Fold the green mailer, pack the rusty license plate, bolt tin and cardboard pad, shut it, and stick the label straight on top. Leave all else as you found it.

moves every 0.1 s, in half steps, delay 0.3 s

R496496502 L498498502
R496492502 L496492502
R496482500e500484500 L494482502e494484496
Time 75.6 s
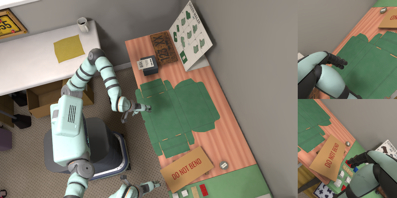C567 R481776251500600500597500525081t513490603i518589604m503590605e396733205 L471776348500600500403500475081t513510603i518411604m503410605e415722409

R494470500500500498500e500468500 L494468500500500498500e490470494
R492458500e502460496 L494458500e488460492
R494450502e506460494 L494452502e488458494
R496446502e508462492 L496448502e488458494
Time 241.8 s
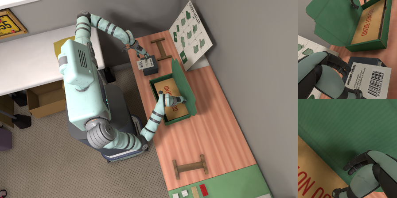C567 R530813376506600503594494532042t512512604i518567606m503566605e466794308 L471804461503600500406503534041t513488604i518434605m503434605e379739495

hold
hold
hold
R497496497
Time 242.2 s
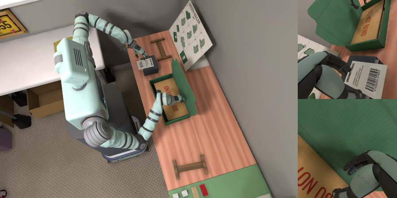C567 R527811377507600502594493532042t512512604i518567606m503566605e466794308 L467804462504600499406504534041t513488604i518434605m503434605e379740495

hold
hold
R484490470496474499500t500503500i500497499m500498500 L490464485502508501500t500497500i500503500m500503500
R473486442492450500500t500505500i500494499m500495500 L487432467504520501500t500495500i500505500m500505500
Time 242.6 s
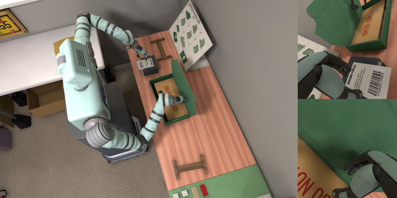C567 R529812377506600502594493532042t512512604i518567606m503566605e466794308 L469804462503600499406503534041t513488604i518434605m503434605e380740495

R468484429490442499500t500505500i500495500 L489432457506532502500i500505500m500505500
R466482430490440499500t500503500i500499500m500499500 L496444457508544502500i500502500m500501500
R468480439490438499500t501512498i500493499m500497499 L501448454508552500500t501489498i500507499m500504499
R474476445490438499500t500502500i500498500m500499500 L506450452508558500500t500498500i500502500m500501500
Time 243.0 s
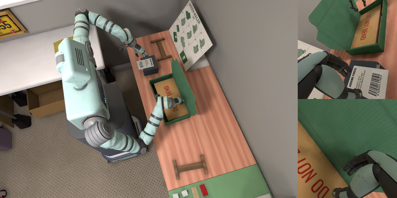C567 R524810369507600499584494554035t513515605i518563605m503563605e467792293 L466795458503600501410503543035t513485605i518437605m503437605e381731496

R479470448489440501500t501509498i500493499m500496500 L511454447510560503500t500492499i500506499m500504500
R485466450491440502500t500496501i500503501m500500501 L517458447510560503500t499504501i500498501m500499501
R492460450491440502500 L526462453510560503500i500497500m500499500
R493452450490440499500 L534466462510560503500
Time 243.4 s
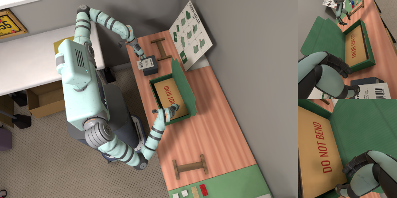C567 R519806357510599496556498583025t513522604i518558605m503561604e469786279 L467786449504600506430498571025t513478604i518442605m503440605e386731497

R497446453490440499500i500501500e529444473 L543472473510560503500
R502442457489440501500e534444485 L551476483510560503500
R509440463489438501500 L562480495510558501500
R515440469490438499500 L572484504510558501500
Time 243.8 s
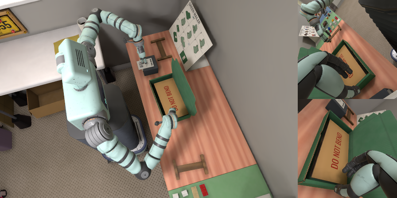C567 R517798347513599493514505599029t513519605i518560606m503561605e474774267 L473778440506599511470491595029t512481605i518440605m503440605e405738496

R521444479490440499500 L582486511510560501500
R526448489490440499500 L593488516510560501500
R534456499490442499500 L597488517513558499500
R539464509490442499500 L596488519513558499500
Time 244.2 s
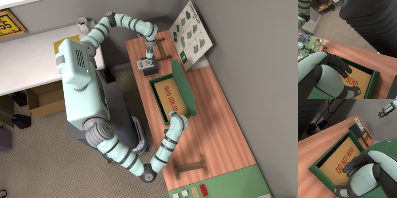C567 R519786339517598493468513594029t513519605i518560605m503561605e482761265 L487774438510598515516484597030t512482605i518439605m503439605e427739489

R544470521490440497500 L598488520513558499500
R551474533490440497500e549462591 L590488520511554499500
R560478544490442497500e547456611 L551492512509534498500
R568482555488442497500e541438626
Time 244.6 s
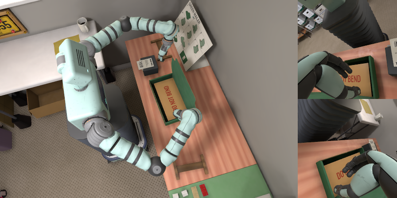C567 R527777339521598494430519569029t513518605i518560605m503561605e492750274 L509772442516598515558478579030t512482605i518439605m503439605e450734473

R569480557488444497500e527428639
R565480556491448495500e510436655
R540484536493466494500
hold
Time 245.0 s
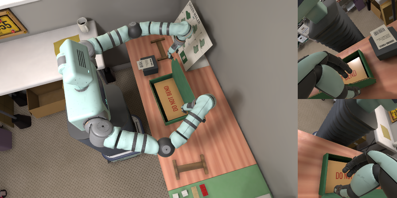C567 R541773348523597497407523529029t513518605i518560605m503561605e502738297 L522770444520597515577475559030t512482605i518439605m503439605e462729458

R499498496499498498500 L497496495
hold
hold
hold
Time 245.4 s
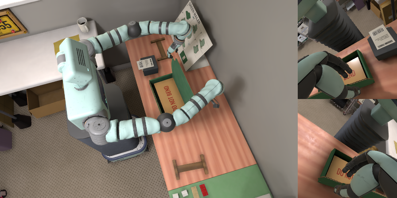C567 R551770356525597499403526503029t513518605i518560605m503561605e503729318 L522771445521597516576474560030t512482605i518439605m503439605e461729459

hold
R493496502
R493496502 L495498503
hold
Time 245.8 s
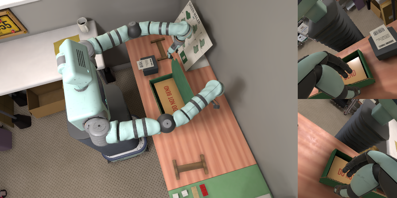C567 R551770355526597499403526503029t513518605i518560605m503561605e503729318 L522770444521597516576474560030t512482605i518439605m503439605e461729459

hold
R491516508 L500514485500502500500
R486534519502502501500 L501532473500504500500
R487538523 L502538470500506500500
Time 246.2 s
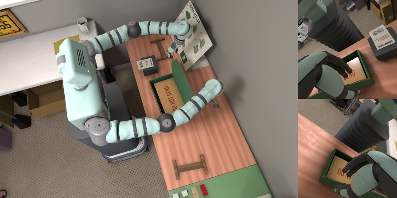C567 R551770356526597499403526503029t513518605i518560605m503561605e503729318 L522771445521597516576474560030t512482605i518439605m503439605e461730459

R488538519t500504500i500497500m500497500 L503538474t500496500i500502500m500503500
R494540500t500505499m500499499 L497540495500502500500t501496499i500501500m500501500
R499540481t500512498i500493499m500496499 L490542514t501487497i500507499m500503499
R501542473t500502500i500498500m500499500 L488542521t500498500i500503500m500502500
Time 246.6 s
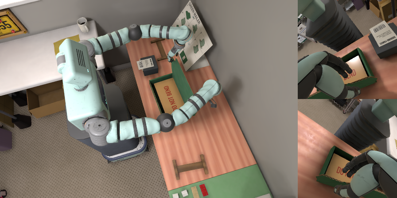C567 R550777360525597499403525504029t513518605i518560605m503561605e502733320 L523777440521597515578474558030t512482605i518439605m503439605e463733456

R501540475t500507499i500495499m500497500 L490538522t500495499i500503499
R500522485t500498501i500499501m500499501 L492522514t500503502i500499501
Rt500502500i500496500m500496500 L495506503t500499501i500503501m500504501
R496496499t500502500i500496500m500496500 L496498499t500499501i500502501m500505500
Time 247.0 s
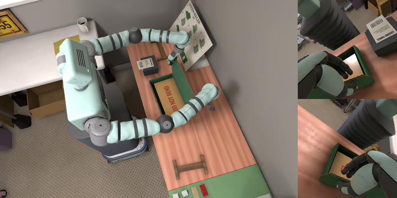C567 R550787357525597499403525504017t513526604i518555605m503558605e502739319 L522787442521597515578475557018t513474603i518444605m503442605e462740456

R494496498t500503500i500494500m500495500 Lt500495500i500505500m500505500
Rt500503500i500495500m500495500 Lt500495500i500506500m500506500
Rt500503500i500495500m500495500 Lt500495500i500506500m500505500
Rt500503500i500494500m500495500 Lt500495500i500506500m500505500
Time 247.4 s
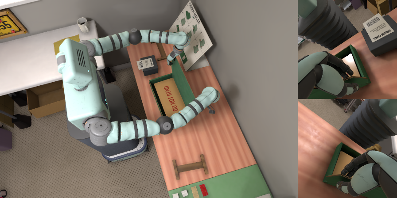C567 R551790356525597499403525504013t513527604i518552605m503554605e502741319 L521790444521597515578474557016t513474605i518445606m503445606e461742457

Rt499503500i500495500m500495500 Lt500495500i500506500m500506500
Rt500502499i500496499m500499499 Lt500500499i500506500m500501500
Rt501514494i499491495m500496497 Lt501492497i499505498m501504498
Rt503525488i498485492m501492496 Lt502480491i499511494m501508495
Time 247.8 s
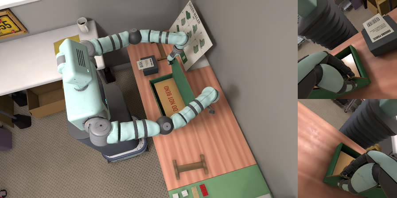C567 R551790356525597499403525504004t513530604i518546606m503549605e502741319 L521790444521597515578474557006t513469605i518452606m503451606e461742457

Rt504529485i498483490m501490495 Lt504470485i498517490m501511494
Lt504470484i499517490m500512494
Ri497483491m500489495 Lm500512494
hold
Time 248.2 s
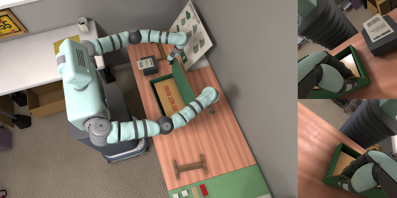C567 R551790356525597499403525504000t513532603i518542605m503548605e502741319 L521790444521597515578474557001t513468604i517456605m504452606e461742457

R494498498
hold
L499496498
L499498498
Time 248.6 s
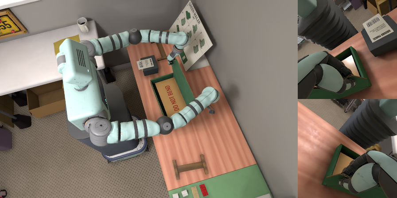C567 R551790356525597499403525504000t512533603i518542605m503547605e502741319 L521790444521597515578475557000t512466604i517457604m503452605e461742457

R496498501500504500500 L497498497500496500500
R494498507500520500500 L498498491498478499500
R492498512502538501500 L502496486498460499500
R491498516501546502500 L504496480498450501500
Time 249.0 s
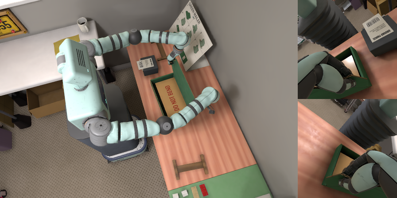C567 R550790356525597499403525504000t512533603i518542605m503547605e502741319 L521790444521597515578475557000t512466604i517457604m503452605e461742457

R492498521503548503500t504528485m501491495 L505498476496448501500
R491498523503548503500 L505498476496448501500
R490498520503546503500 L504498478498448501500t501470483m501503498
R490498520503546503500 L506498481496450501500
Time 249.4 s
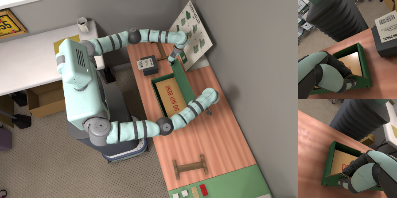C567 R550790357523597492408524531000t514532604i518542604m503545604e502742317 L522790442514597519558476578000t515467604i517457604m503456604e460743458

R492498521503548503500t503529484m500494497 L504498485496450501500t498470483i499519490m500499501
R494498513505544504500 L501498490494454500500t497472484i500518490m500502499
R496498507509540507500 L499498496490460499500
R497498503510538507500 L499498498490462499500
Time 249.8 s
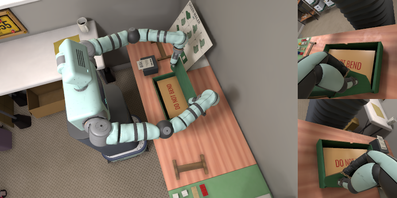C567 R549790360518598487421522558000t515532604i518542605m504544603e502743314 L523790438506598521529478593000t518466604i517456605m504461601e458744461

R498498501511538505500 L499498498490462499500
R498498499509540505500 L496498499488462499500
R498498499509540507500 L496498499488462499500t497472485i500518491m500504498
R498498499513538506500 L496498499488462497500
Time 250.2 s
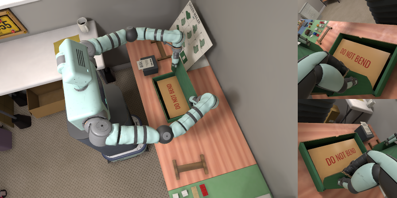C567 R548790362509599488445515582000t514533604i518542605m504544604e501747306 L523790437500599515494485599000t517466604i516456604m504460602e453747467

R498500499516538502500 L498498499487462494500
R497500497516538502500 L496498499485462494500t498472485m501506496
R497498495514536502500i498484491m500491495 L496498501485464494500
R499500498510522501500 L498498499491478495500
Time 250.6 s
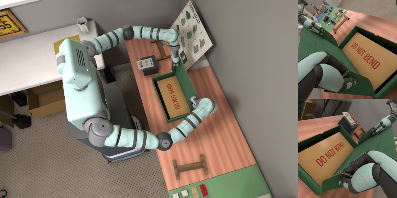C567 R548790362502600495471505596000t512533603i518542604m504547605e499751297 L523790437499600506466494594000t514466604i517456605m503458603e446750473

R498500499504508501500m500488494 Li500516492m502510495
L498500499500498500500
hold
hold
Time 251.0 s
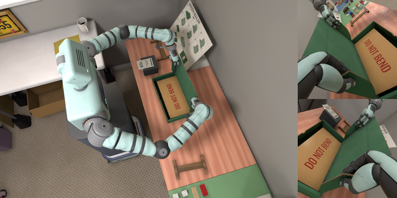C567 R548790362501600503491497600000t510534603i518541604m504548605e497754291 L523790437503600498447503585000t512466604i517456604m502456603e441752476

R499500498506516500500t508527485i498485492 L498500499494484498500t500473486m502511494
R499500498512532501500e485512465 L498500499489468495500
R497500495515536500500 L496500501486466490500
R498500493518532497500t509527485m500486493 L496500501487468486500
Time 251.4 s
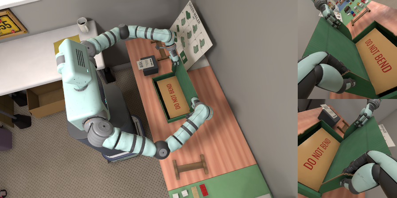C567 R548790362500600503491497600000t510534603i518541604m504548605e497754291 L523790437503600498447503585000t512466604i516456605m502456603e441752476

R497500495520532495500 L496500499489468487500t502473485i500513493m497513492
R497500495520532497500 L496500499489470487500
R497500495518532497500t511526486m498485492 L497500497487470486500t505473486i500511494m497515490e465530505
R497500497518532495500 L496500499488470484500t507474486i499509495m498516489
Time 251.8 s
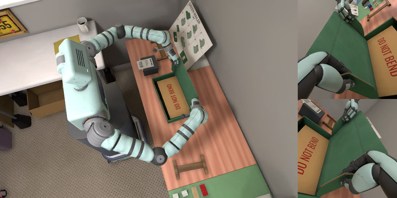C567 R548790362503599514514486598000t510535603i518541604m505549606e493758283 L523790437511599491429515569000t509466604i516458604m507455604e434756480

R497500497519532493500t512525486i498487493m498483491 L494500498490470483500
R497502495519532493500m500485492 L494500498493468481500t511475487m500519487
R495502495519534491500t514524486m500483490 L494500498493468481500
R494502498517534490500m499481489 L495500496493468481500t515476488i502505498m500521486
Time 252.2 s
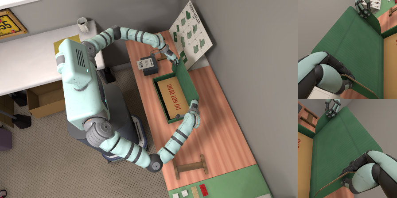C567 R548790362513595527538470587000t508536602i518540604m504551607e486765275 L523790437526595486417530546000t504464602i515460602m505452605e424763482

R486500506513528491500t515524487m498480488 L493498488494472484500t517475488i501502500m501519488
R478500510509524492500 L490498478498476487500i501499501
R473498513506524493500t517524486m500483490 L487498473499478489500t518475488i500497502m501521486
R471498513506522493500 L485496473498480491500t518476487i500499500m502523484
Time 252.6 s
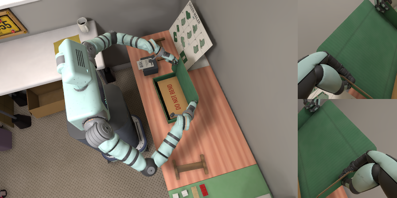C567 R547790362526590535554457572000t508537602i518540604m505552607e478774273 L522791436542590488413543524000t502463602i517465601m504451605e418775477

R481498509505512495500 L489496480500488494500t518476488i500504498m502522485
R490496505502504499500t518524486m499482489 Li499509496m502518488
L500498494500500500500t518476487i499508496m502517489
Rt519524485
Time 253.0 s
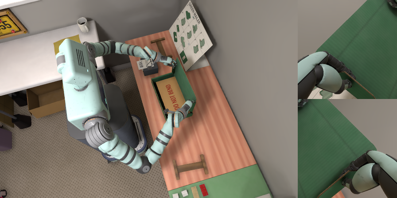C567 R543791364536587534562451561000t507537602i518540604m506550606e472782277 L521791432549587494414549511000t504463602i517459604m503452605e415784470

Rm501486491 Lt519476487m502520486
L497496495
R498498501501498502500t512517492i499491496m500491495 L497496495499504502500t512483493i500505498m502513493
R502498501496490507500t502504499i500498499m496498499 L502496501502510509500t503496499i500501500m500503499
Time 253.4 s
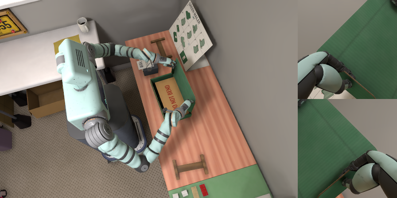C567 R542790365537587534562450560000t507537602i518541604m503549606e471784278 L520791431550587495414550509000t505463602i517459604m502451605e415785468

R509496498489484509500t499499500i500501500m496502501 L504496507504516514500t499501500i500499500m499499500
R514496494487484511500t500498500i500502500m498502500 L505496512504518516500t500501500m498498500
R513498491488484511500t501498500i500502500m499502500 L507498512503518518500t501502500i500498500m499498500
R511498491488482511500t502498500i500503500m499502500 L507496512503518518500t502502500i500497500m499498500
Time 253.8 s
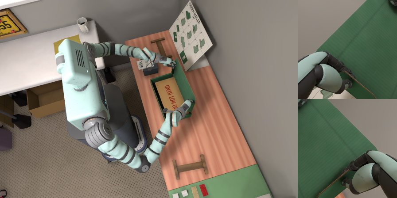C567 R542790365534588533562453563000t507536602i518541604m506549605e473781277 L520791432547588494413547512000t505464602i517458604m505452605e416783470

R513498491487482511500t504492501i500510500m499506499 L504496514503518518500t504509501i500492501m499494500
R513496491487484511500t507487502i500513501m499509499e529466508 L504496514504518516500t508514501i500488501m500490499
R509486492487484511500t509490502i500508501m499504499 L501486511504516516500t509509502i500494501m500495499
R500458494489486509500t509487502i500509501m499508500 L496458505504514514500t510512501i501492501m501493500
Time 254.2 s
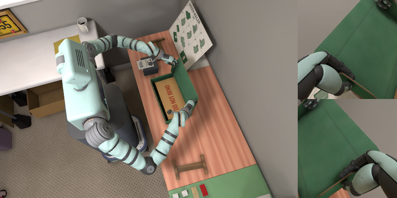C567 R545790363521594527555466576003t504533602i518544604m504553606e483768274 L522791435533594491410534527003t503467602i517456604m502448606e422769479

R493434494490488505500t508483501i500512501m500512500 L492434500505512512500t508515500i501489500m501490500
R489424495490488505500t505480499i500516500m500516499 L488426497505510510500t506520498i501484500m501487500
R481428493495486505500t499484500i500518500m501519499 L480430496502514507500t499516500i500482500m500485500
R463442485507480498500t496487500i500518500m501523497 L461442491495522495500t496513500i500481500m500484500
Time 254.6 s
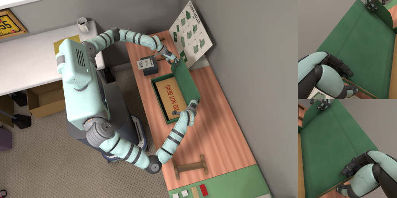C567 R547787361512597521549476584024t512520604i518554605m503559605e487762275 L522787437522597491411524537023t512479604i517447605m502441605e426762482

R446454476516474494500t497489500i499516500m501519499 L444452486490526485500t497512501i500481500m500483500e457504521
R439458474521472493500t498489499i499511500m500510501 L436456484488528482500t498512499m500487500
R446464476519474493500i500508499m500501502 L442464485488526484500i500492499
R470480487511486497500 L469480493493516490500
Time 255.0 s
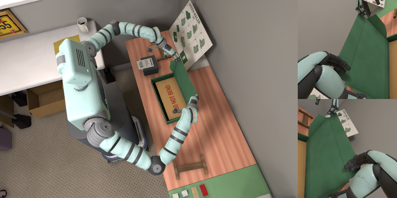C567 R542773360509598520539478590066t515500604i518575606m503581604e490753272 L517773436519598489415521548061t515499604i518426606m503423605e427753486

R492494498 L492494498
hold
R502500501500498500500 Li500499500
hold
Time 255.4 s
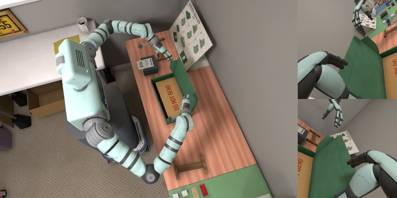C567 R532765355509594533522466591081t513490603i518588605m504590605e484755264 L506766433527594479428534560081t513510603i518412605m503411605e417754489

hold
hold
hold
R499498498 L499498498
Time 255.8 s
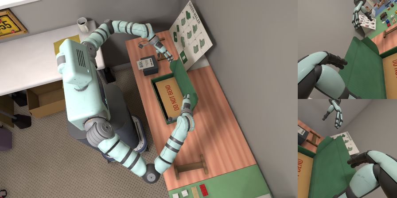C567 R533766356508594533522466591081t513489603i518589604m504590605e484755264 L507766433527594478428534560081t513511603i518411604m503411605e417754489

hold
hold
hold
hold
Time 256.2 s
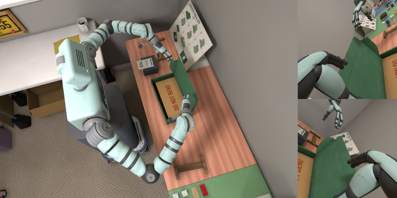C567 R532766355508594533521466591081t513489603i518589604m504590605e484755264 L506766432527594478428534560081t513511603i518412604m503411605e417754489

hold
hold
hold
hold
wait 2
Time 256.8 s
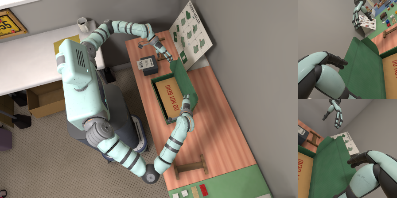C567 R532766355508594533522466591081t513489603i518589604m504590605e484755264 L507766432527594478428534560081t513511603i518412604m503411605e417754489

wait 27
R544500513506484500500 L541500518495516496500
R590502526513466499500 L585502537490534493500
R607504533517460499500 L606506545488542490500
R600512535517462499500 L599510541489540488500
R563538526511470497500 L564534523490530491500
R523562515505480497500 L527562506495520495500
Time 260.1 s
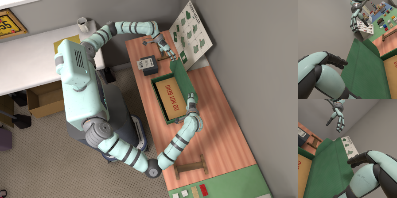C567 R541766358503592538510461592081t513489603i518589604m504590605e490756274 L515766436526592471437539567081t513511603i518412604m503411605e425756485

R493572504503490497500 L497574495501510496500
R478570498 L481572488
R469552491 L471552485
R461532491 L463532483500500500500
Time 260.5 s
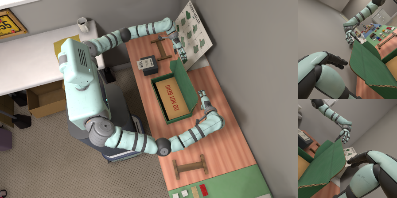C567 R557777365493588547488453587081t513489603i518589604m504590605e497756297 L532777442522588458458547577081t513511603i518412604m503411605e442760472

R453516489 L457516482
R449506488 L454506480
R446502486 L448502479
R445502488 L448502477
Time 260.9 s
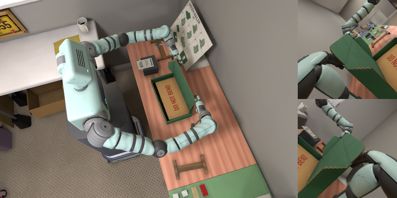C567 R551787363494588547487453587081t513489603i518589604m504590605e493763293 L526787439523588459458547578081t513511603i518412604m503411605e436766472

R445506497 L454506470
R447510504 L460510466i500498499
R452510509499498502500i500501500 L467512463
R459510513 L475510464502502501500
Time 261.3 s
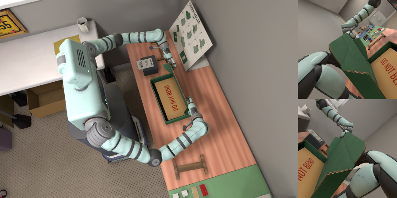C567 R540789361494588547487453587081t513489603i518589604m504590605e487770283 L516789434523588459458547578081t513511603i518412605m503411605e426771476

R463508519498498499500 L481506463502504501500i500498499
R467506522496496499500 L487504465502504501500
R470508516498494499500 L486510469502504501500i500498499
R471512508t501504501 L480514476500504500500t501496502
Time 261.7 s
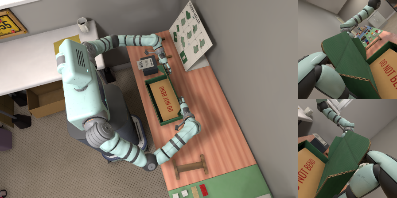C567 R530792363493588546487453587081t513489603i518590604m504590605e481774279 L509792427522589459458546578081t513511603i518413605m503411605e421774476

R469520499500496500500t501506502 L475520478500504500500t501494502i500497499
R468526497498496499500t502507503i501500500 L473526480503504503500t502492503i501496499
R470532497494494500500t502507503 L475532478505506504500t502491503i503496499
R471538498494492500500t502508503 L479538477507506504500t502491504i503498500
